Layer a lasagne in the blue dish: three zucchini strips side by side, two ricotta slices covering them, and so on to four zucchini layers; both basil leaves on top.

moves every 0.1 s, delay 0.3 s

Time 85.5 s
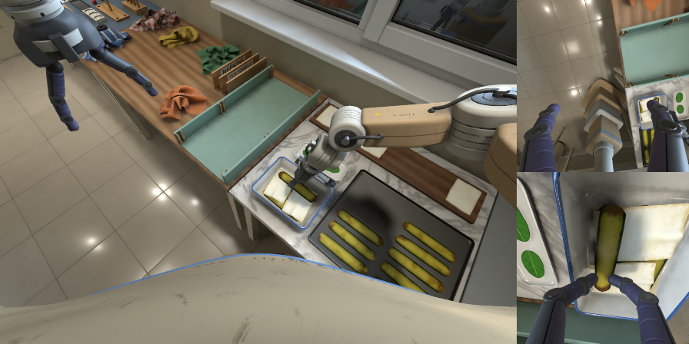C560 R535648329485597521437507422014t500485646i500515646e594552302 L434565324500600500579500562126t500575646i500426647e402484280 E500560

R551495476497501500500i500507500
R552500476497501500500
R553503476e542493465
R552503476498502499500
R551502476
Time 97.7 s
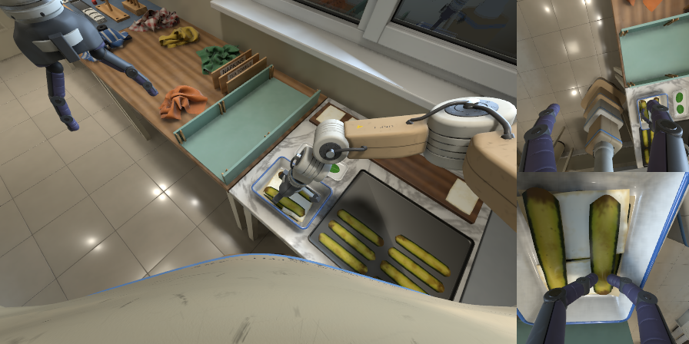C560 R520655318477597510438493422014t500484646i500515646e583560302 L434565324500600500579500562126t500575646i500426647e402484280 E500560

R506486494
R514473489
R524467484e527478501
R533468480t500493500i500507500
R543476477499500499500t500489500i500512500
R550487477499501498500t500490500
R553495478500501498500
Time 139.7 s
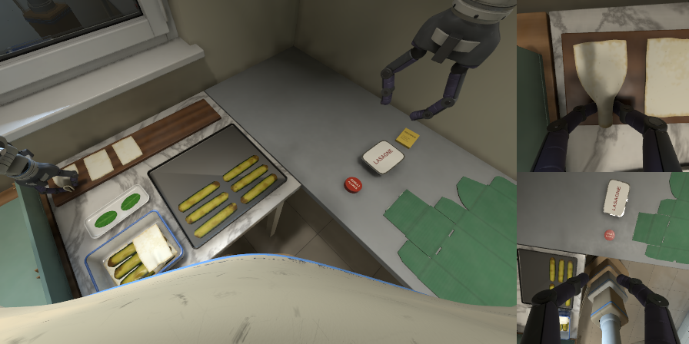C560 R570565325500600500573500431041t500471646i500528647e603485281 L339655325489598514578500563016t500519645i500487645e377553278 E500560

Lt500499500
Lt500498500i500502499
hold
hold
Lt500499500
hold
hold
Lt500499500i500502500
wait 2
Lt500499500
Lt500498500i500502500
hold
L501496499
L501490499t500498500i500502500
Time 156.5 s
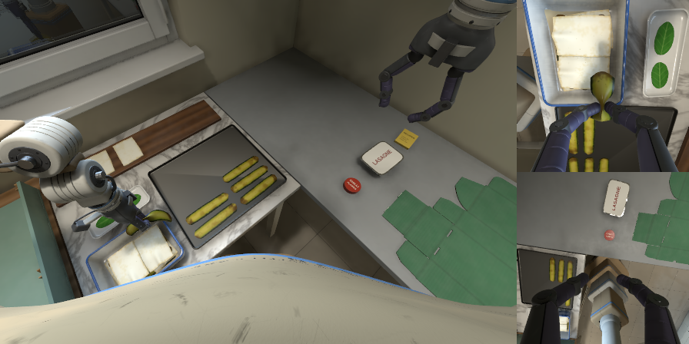C560 R569567325500600500573500431041t500471646i500528647e603486282 L421636289499600501431499572004t500510645i500489645e375543280 E500560

L479513479501500501500
L479512479
L480512479
L484513482
L488514486500500501500
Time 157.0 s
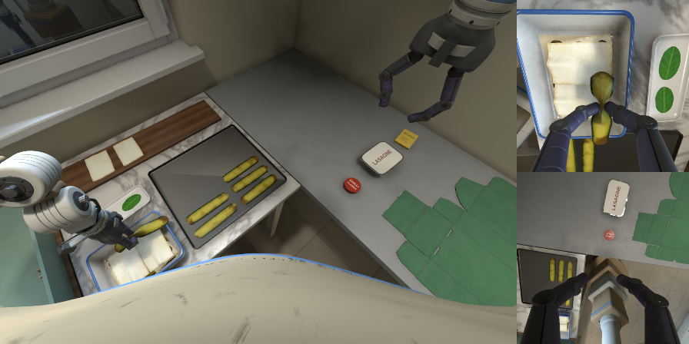C560 R569567325500600500573500431041t500471646i500528647e603486282 L411645279498600502431497572004t500510645i500489645e368546267 E500560

L492513492
L497511496i500510496
L500506498t500497498i500507498
Lt500503500i500499500
Lt500507500i500494501
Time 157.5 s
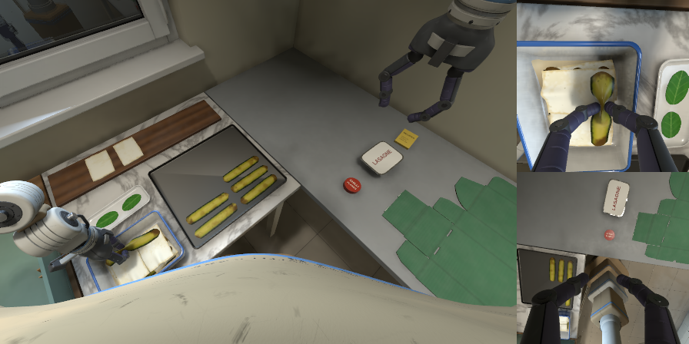C560 R569567325500600500573500431041t500471646i500528647e603486282 L405653274497600502431496572004t500510645i500489645e365548260 E500560

Lt500507501i500493502
Li500494501
Lt500502501i500498501
hold
hold
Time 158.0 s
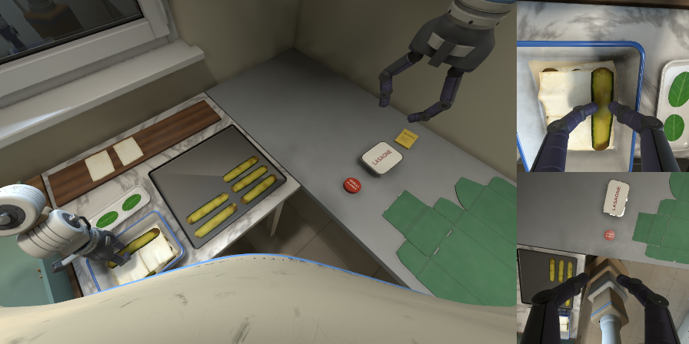C560 R569567325500600500573500431041t500471646i500528647e603486282 L405653273497600502431497572017t500518646i500484647e365548259 E500560

L507487504
L514475510
L524471517500501499500e511492529
L533473522t500505500i500495500
L541482526500502499500t500509500i500490500
L546492528501503498500
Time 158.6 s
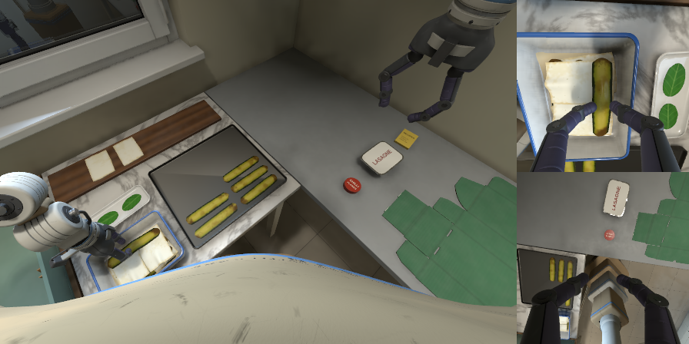C560 R569567325500600500573500431041t500471646i500528647e603486282 L410645278498600503431497572018t500518646i500483647e367546265 E500560

L547500528501503498500
L548503528501503498500
L548505526501503497500
L547507526501503497500
L542511524501503498500e539508522
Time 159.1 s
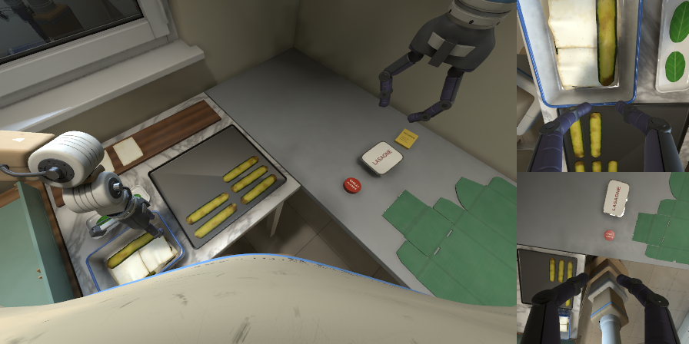C560 R569567325500600500573500431041t500471646i500528647e603486282 L433642293501600503435498576037t500527647i500474647e385549289 E500560

L535515520501503498500
L523517513
L510517505
L502511500501500499500
hold
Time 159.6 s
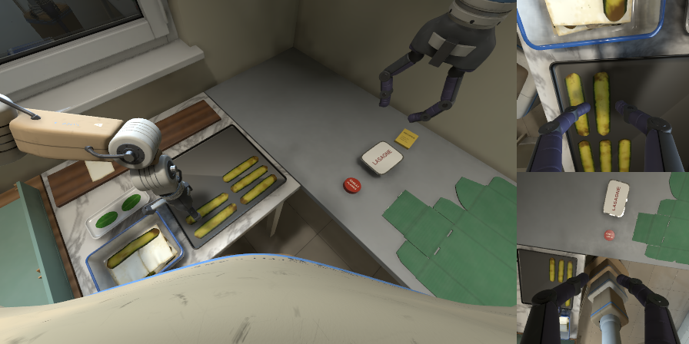C560 R569567325500600500573500431041t500471646i500528647e602485281 L453649304505600504438500579037t500527647i500473647e403554299 E500560

L499499499
hold
L500499499
L499505499
L499510499
L499512499
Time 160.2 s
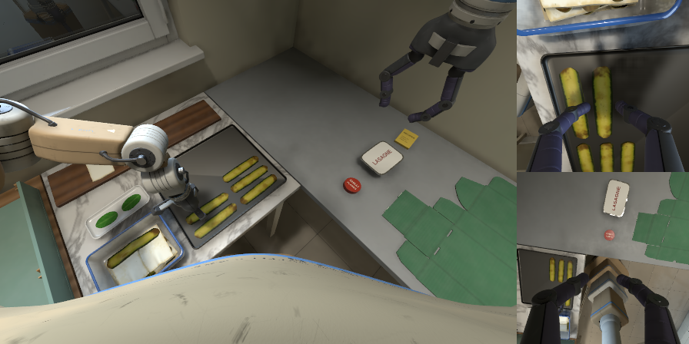C560 R569567325500600500573500431041t500471646i500528647e603485282 L454652305505600505438500579037t500527647i500473647e404556298 E500560

L499511499500501499500
L499509499
L500506500
L500503499
hold
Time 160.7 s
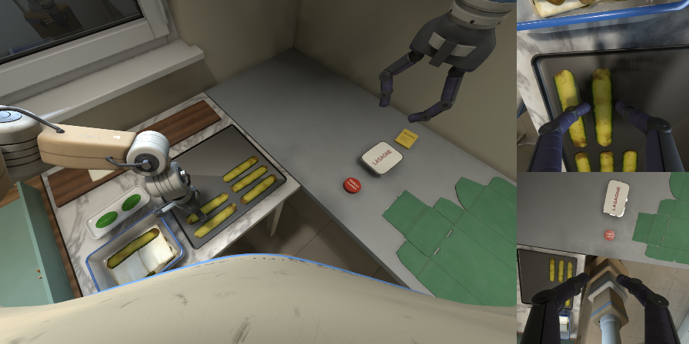C560 R569567325500600500573500431041t500471646i500528647e603485282 L454658305506600504439500579037t500527647i500473647e404560297 E500560

hold
Lt500494500i500505500
hold
Lt500494500i500506500
Lt500494500i500506500
Li500506500
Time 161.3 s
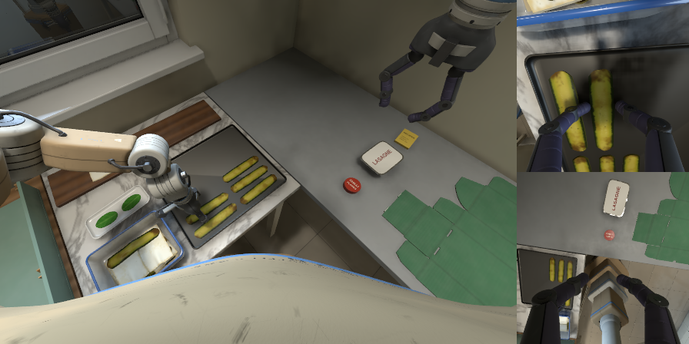C560 R569567325500600500573500431041t500471646i500528647e603486282 L454659305506600504439500579033t500525646i500475647e404560297 E500560

Lt500496499i500505499
Lt500492498i500510497
Lt500489496i500514495
hold
Lt500494498i500509497
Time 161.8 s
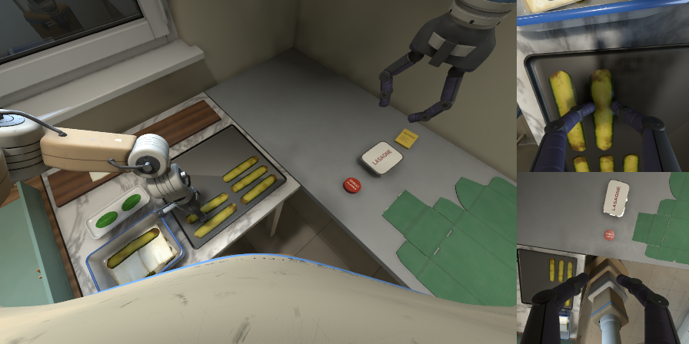C560 R569567325500600500573500431041t500471646i500528647e603486282 L454659305506600505439500579020t500519646i500482647e404560297 E500560

Lt500495499
L500498499
Lt500494498
L500498500i500508497
hold
L500498499
hold
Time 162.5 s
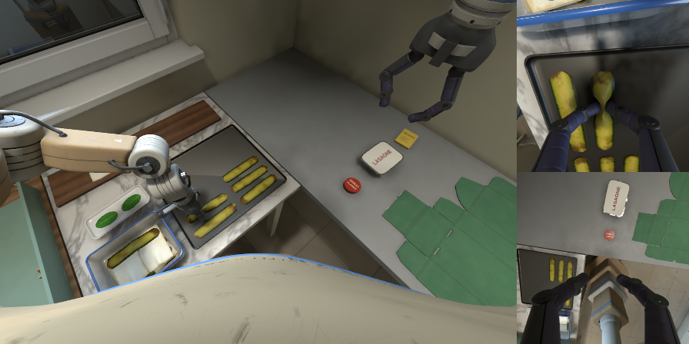C560 R569567325500600500573500431041t500471646i500528647e603485282 L454659305506600504439500579004t500511645i500490644e404560297 E500560

L499495498
L498489497
L496480496
L493472494
L489464490499499501500
L485459485497497502500e488473502
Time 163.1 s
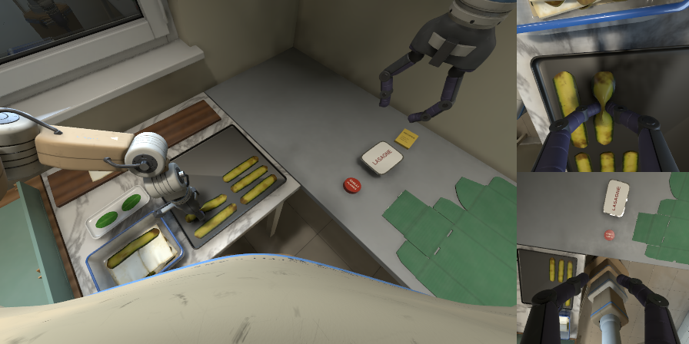C560 R569567325500600500573500431041t500471646i500528647e603485282 L453655304506600505439500579004t500511645i500490644e402558297 E500560

L481461477496496503500e487471501
L478470467495495504500e488473500
L477480461494495504500e490480498
L480490460495495504500e494487499
L483495464496496503500e497491499
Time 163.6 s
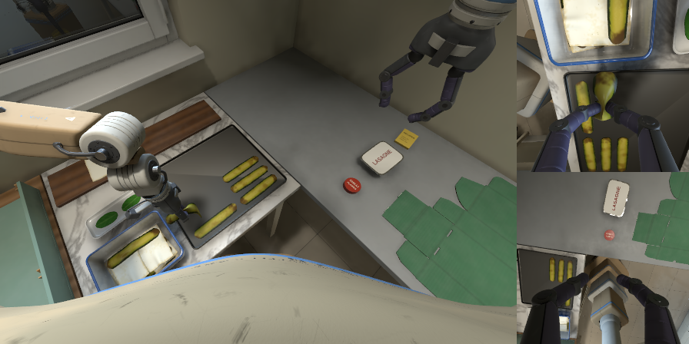C560 R569567325500600500573500431041t500471646i500528647e603486282 L445636294503600501435501576004t500511645i500490644e395545297 E500560

L488498472497497502500e497496499
L492499481497498501500
L497499491
hold
hold
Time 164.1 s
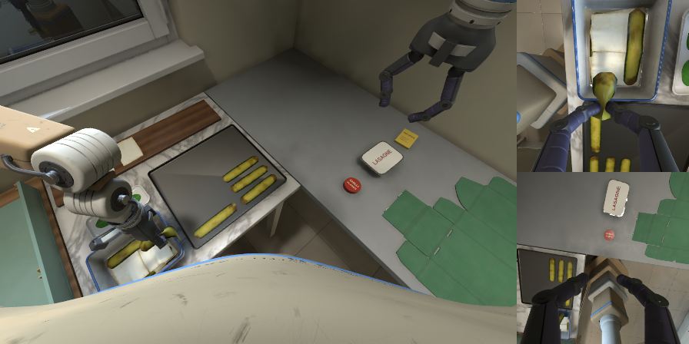C560 R569567325500600500573500431041t500471646i500528647e603486282 L437634278499600495430503571004t500511645i500490644e392541296 E500560

hold
hold
L500499499
hold
hold
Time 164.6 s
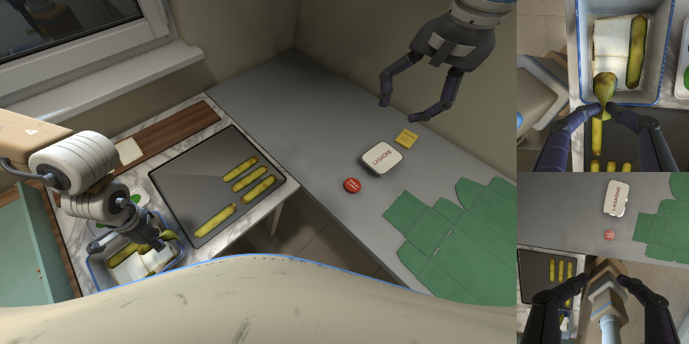C560 R569567325500600500573500431041t500471646i500528647e603486282 L436634278499600494430504571004t500511645i500490644e392541296 E500560

hold
L495504494
L490509489
L486512486501500500500
L484513484502500499500
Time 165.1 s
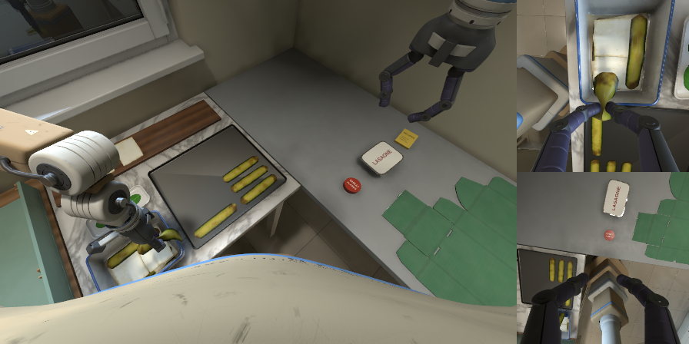C560 R569567325500600500573500431041t500471646i500528647e603486282 L435635277499600494430504571004t500511645i500490644e391542295 E500560

L483514482
L483513482501500499500
L483511482501500499500
L482510481502500499500
L483510482502500499500
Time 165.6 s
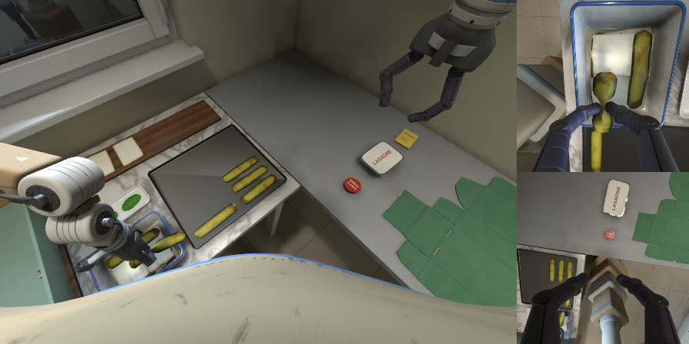C560 R569567325500600500573500431041t500471646i500528647e603486282 L427642269500600495430503571004t500511645i500490644e381549285 E500560

L484511483501500499500
L487512486e482505466
L490512490e488505474
L495510494e495503487
L498509497e498503495
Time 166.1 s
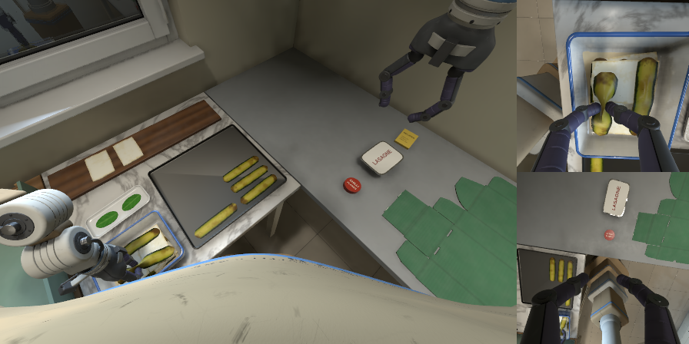C560 R569567325500600500573500431041t500471646i500528647e603486282 L419649260501600497430503571004t500511645i500490644e369552267 E500560

Lt500497499i500505499
L501500499t500502501i500498501
Lt500506501i500494502
L501499499t500506501i500493502
hold
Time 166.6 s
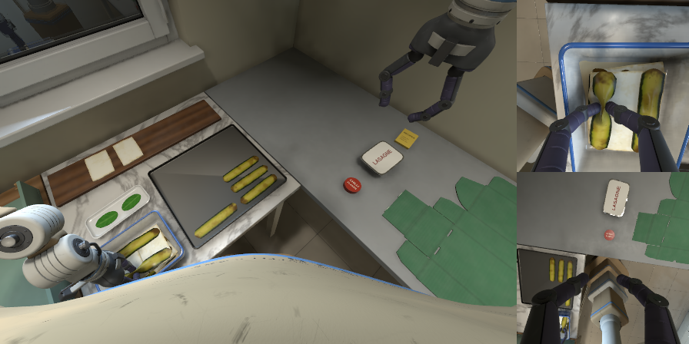C560 R569567325500600500573500431041t500471646i500528647e603486282 L417653259502600497430503571005t500512645i500490645e368553263 E500560

hold
Li500499500
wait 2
L508488505497501501500
L515477511493501502500
L521472519491501503500
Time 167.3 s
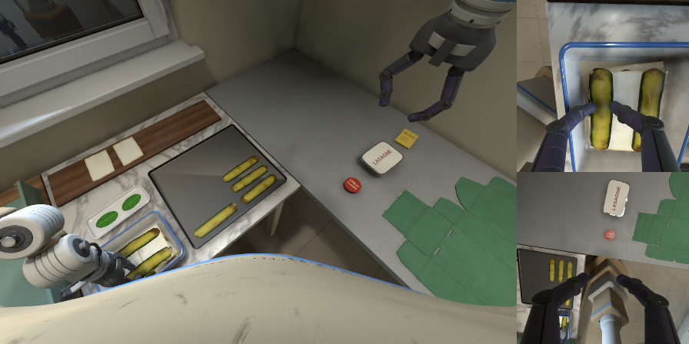C560 R569567325500600500573500431041t500471646i500528647e603486282 L417653259502600497430503571018t500518646i500483647e368553263 E500560

L527474523492501504500t500506500i500494500
L535481527497501503500t500509500i500490500
L541490530502502501500t500508500
L544498531505502499500i500495500e544499533
L545503531506502498500e545496529
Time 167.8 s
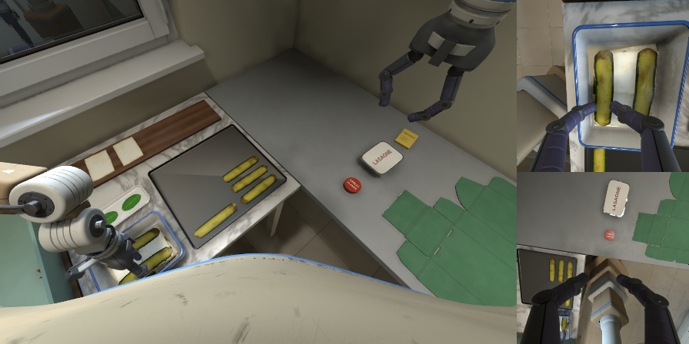C560 R569567325500600500573500431041t500471646i500528647e603485282 L427642268498599486431509572023t500521646i500481647e384550287 E500560

L545505531506502498500e544494525
L543507530506502498500e541499518
L538510527506502498500
L533515523505502498500
L520518514
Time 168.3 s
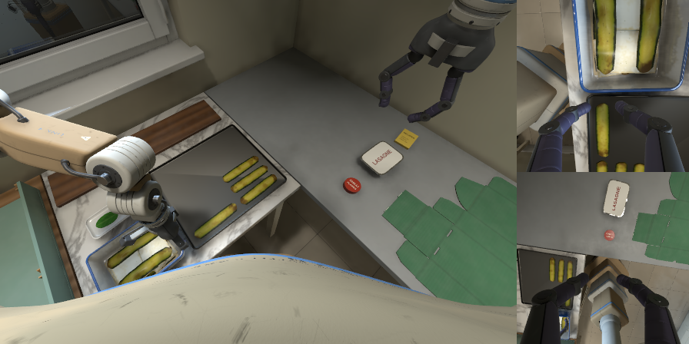C560 R569567325500600500573500431041t500471646i500528647e603486282 L451643285499600495434503575036t500527646i500474647e408549302 E500560

L509518506502500499500
L502511501e499513496
hold
L498499499501500500500
hold
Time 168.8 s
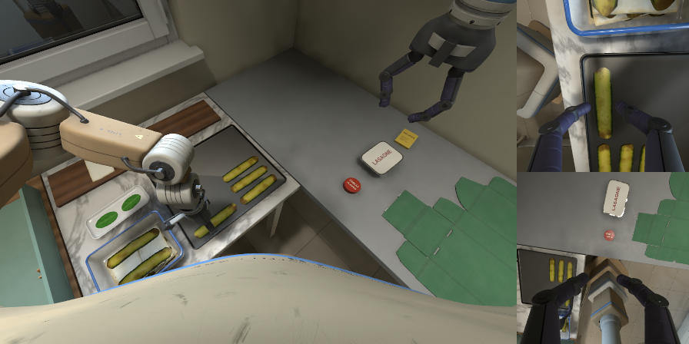C560 R569567325500600500573500431041t500471646i500528647e603486281 L463652294501600500435500576036t500527646i500474647e416556302 E500560

hold
L500499499
hold
L500502499
L499508499
L499512499
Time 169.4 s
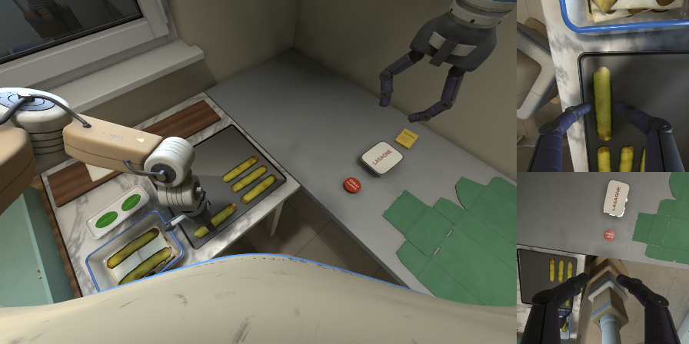C560 R569567325500600500573500431041t500471646i500528647e603485282 L463652294501600501435500576036t500527646i500474647e416556302 E500560

L499512499
L499510499
L499508499
L500505499
L500501499
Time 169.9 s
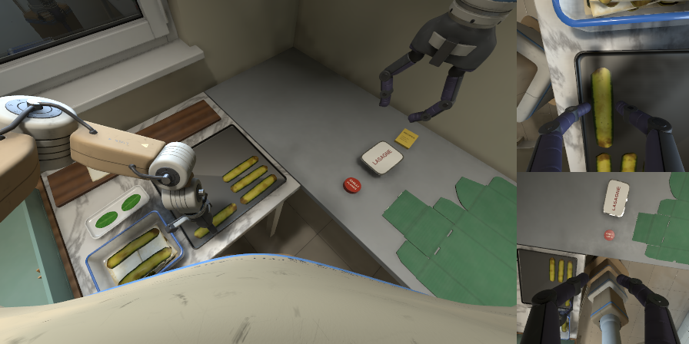C560 R569567325500600500573500431041t500471646i500528647e603485282 L463657294501600501435500576036t500527646i500474647e416560301 E500560

hold
L499500499500500500500i500498500
hold
Lt500495500i500504500
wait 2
L500500499t500495500i500504500
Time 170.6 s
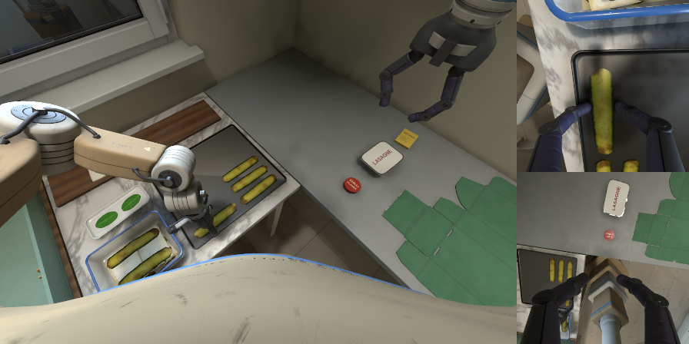C560 R569567325500600500573500431041t500471646i500528647e602485282 L463659294501600501435500576035t500526646i500474646e416561301 E500560

Lt500495500i500504500
Lt500495500i500504500
Li500504500
Lt500496499i500504499
Lt500493498i500509497
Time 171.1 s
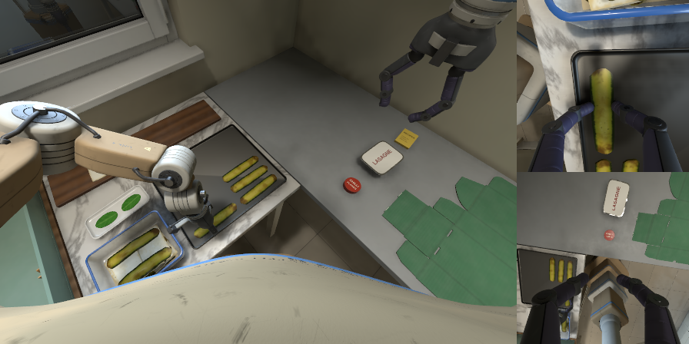C560 R569567325500600500573500431041t500471646i500528647e603485282 L463659295501600501435500576024t500520646i500480646e417561301 E500560

Lt500491497i500512496
Lt500492497
Lt500494498i500508498
hold
L499498499t500495499
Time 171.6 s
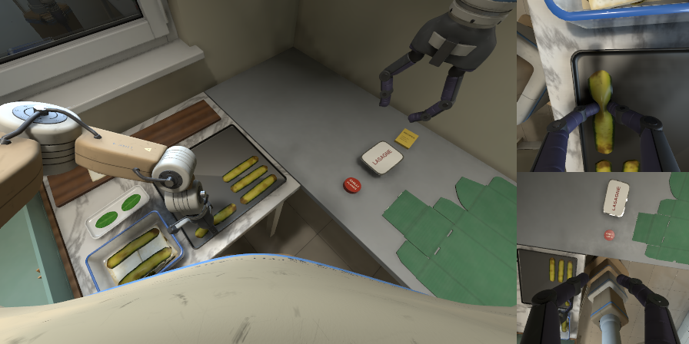C560 R569567325500600500573500431041t500471646i500528647e603485282 L463659294501600501435500576005t500512644i500490643e417561300 E500560

L499497499i500506498
Li500507498
Lt500494498
L500499499
Li500508497
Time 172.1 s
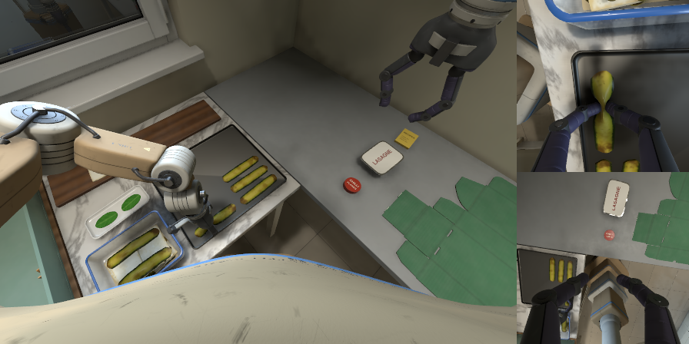C560 R569567325500600500573500431041t500471646i500528647e603485282 L463659294501600501435500576004t500511645i500490644e416561301 E500560

L499495499
L498489498
L496480495
L492470492
L488462489499499500500
L483458485499498501500e488465507
L472461484498498502500e484459504
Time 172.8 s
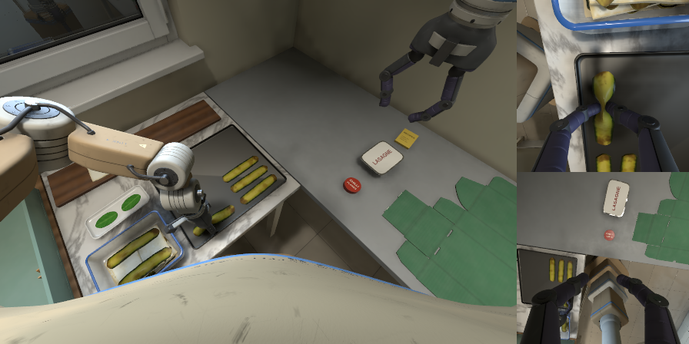C560 R569567325500600500573500431041t500471646i500528647e603485281 L461653293501600501435500576004t500511645i500490644e414556302 E500560

L459471486497497503500
L453483489497496503500
L452491493498497502500
L459496496498498502500
L468499497498498502500
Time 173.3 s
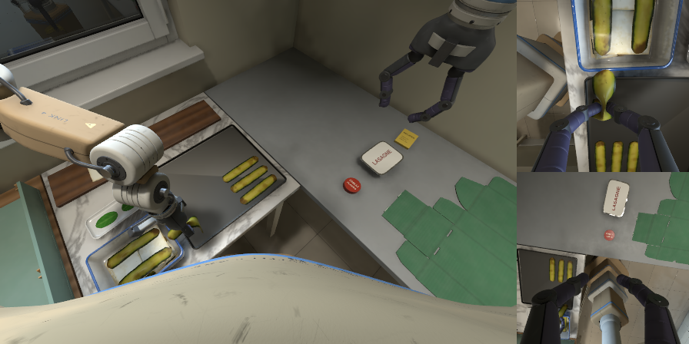C560 R569567325500600500573500431041t500471646i500528647e602486282 L446635287499600499432500574004t500511645i500490644e400541300 E500560

L480499498
L492499499
hold
hold
hold
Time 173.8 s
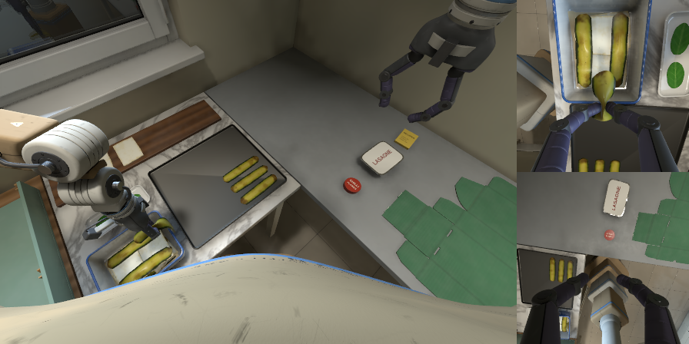C560 R569567325500600500573500431041t500471646i500528647e603486282 L430634285497600496430501571004t500511645i500490644e386539291 E500560

hold
hold
hold
hold
hold
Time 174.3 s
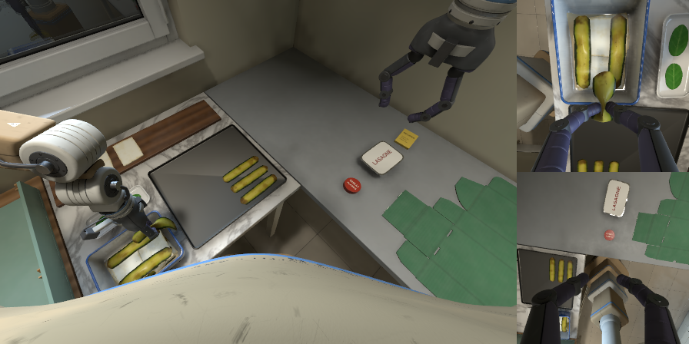C560 R569567325500600500573500431041t500471646i500528647e603486282 L430634285497600496430501571004t500511645i500490644e386539291 E500560

L494504493
L488510487
L484514482t500493498
L482515480
L480515479
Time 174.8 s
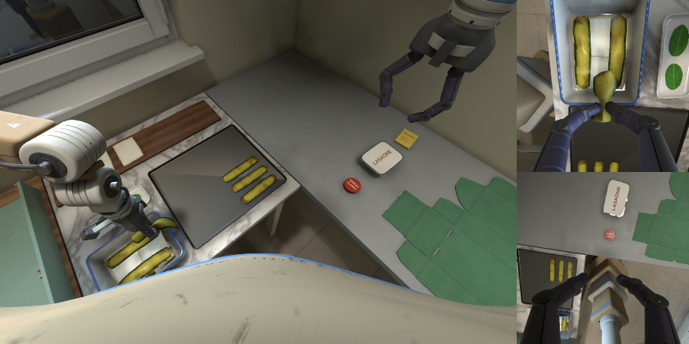C560 R569567325500600500573500431041t500471646i500528647e603486282 L428636283497600496430500571004t500511645i500490644e383541289 E500560

L480513479501501501500i500509496
L480512479t500493497
L480512479i500509497
L483514482
L487514486
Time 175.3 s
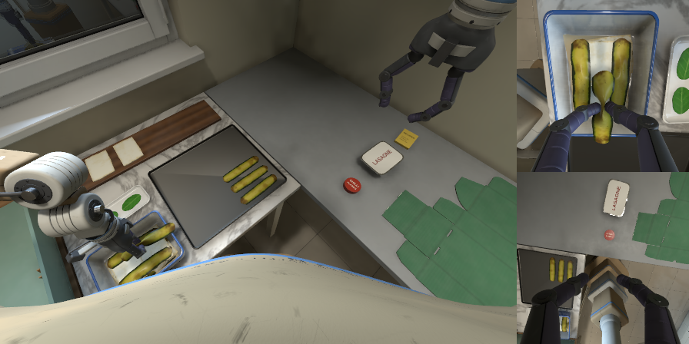C560 R569567325500600500573500431041t500471646i500528647e603486282 L418644273496600497431500572004t500511645i500490645e374547277 E500560

L492513491i500510496
L497511496
L500506499t500496498i500506498
Lt500502500i500498500
Lt500506501i500494502
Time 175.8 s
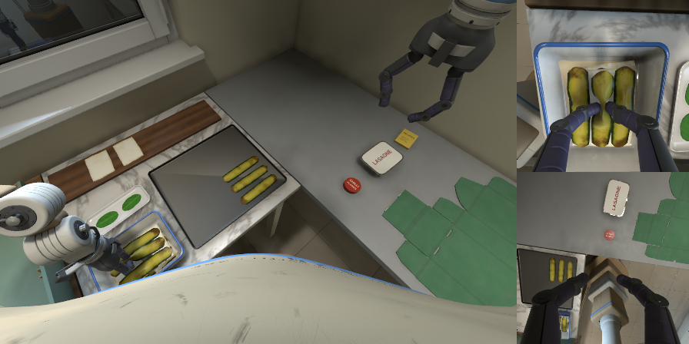C560 R569567325500600500573500431041t500471646i500528647e603486282 L411652266496600497430500572004t500511645i500490645e369550267 E500560

Lt500506501i500493502
Li500494501
Lt500502500i500497500
hold
hold
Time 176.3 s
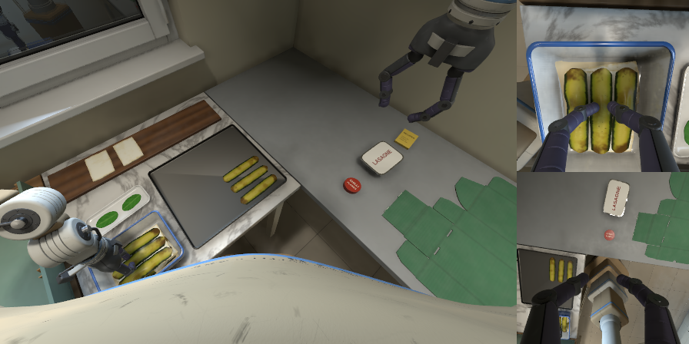C560 R569567325500600500573500431041t500471646i500528647e603486282 L411653267496600497431500572015t500517646i500485647e369550267 E500560

hold
L500485500498500501500
L498471503496501501500
L493468512496505501500
L487472519497511501500t500506500i500494500
L483481525499515501500t500518500i500482500
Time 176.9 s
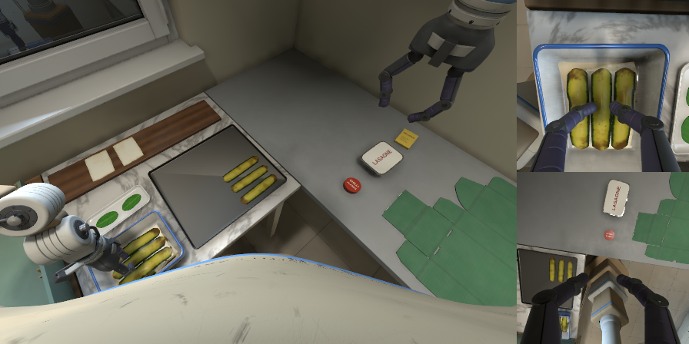C560 R569567325500600500573500431041t500471646i500528647e603486282 L410647267496600494431501572018t500518646i500483646e368547268 E500560

L481490528501518500500t500529500i500471500
L480497528502519500500t500528500i500471500
L480499528502519501500
L481500529502519501500
L481500530502519501500
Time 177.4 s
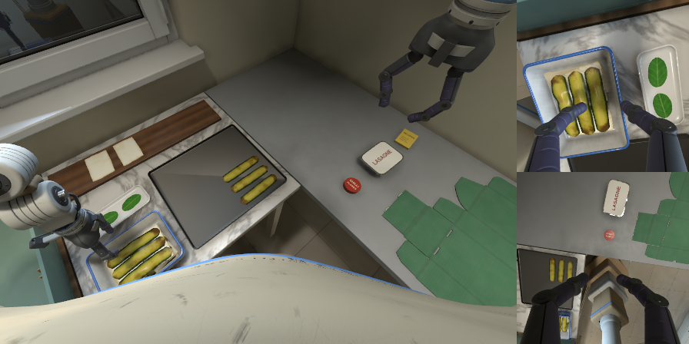C560 R569567325500600500573500431041t500471646i500528647e603486282 L401639280494600495453502588070t500545647i500458647e366540265 E500560

L481500529503519501500i500499500
L481499528503520501500
L480499528502519502500
L480500528502519502500
L481500529502519502500
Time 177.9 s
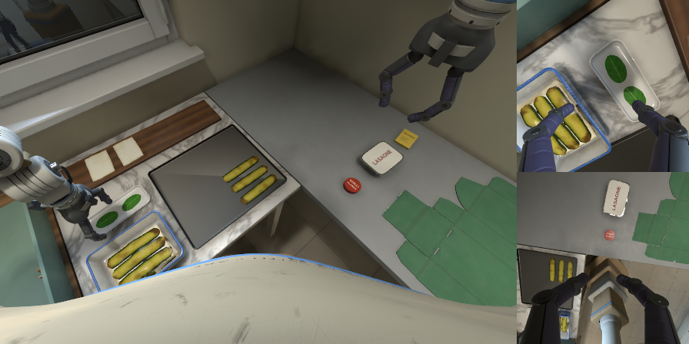C560 R569567325500600500573500431041t500471646i500528647e603486282 L390640297492600501487498599087t500552646i500449647e366539265 E500560

L481500528502519502500
L481499529502520502500
L481499528502519503500
L482499528502519503500
L481500528502519503500e510499518
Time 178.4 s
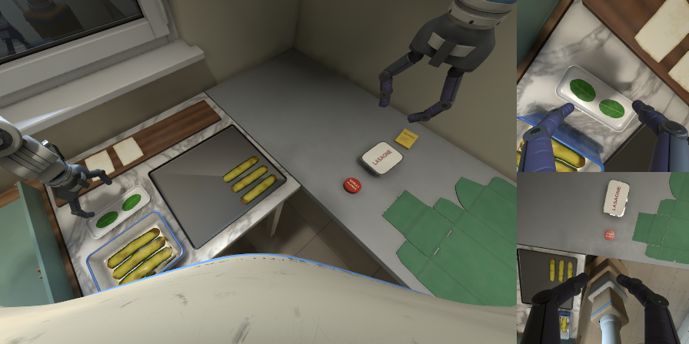C560 R569567325500600500573500431041t500471646i500528647e603486282 L379641313490599506523496597087t500552646i500449647e368539269 E500560

L481500528502519504500
L481499528501519504500
L481500528501519504500
L481501528501519504500
L482505527502518504500
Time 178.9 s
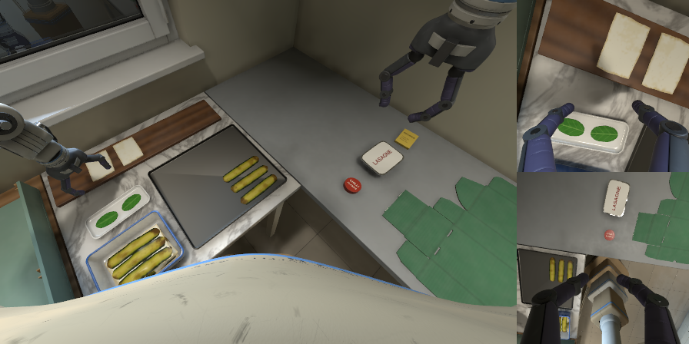C560 R569567325500600500573500431041t500471646i500528647e603485282 L368642329488599512555496583087t500552646i500449647e373538277 E500560

L484510525502517504500
L490515516501513503500
L495516507501508502500
L498510501
hold
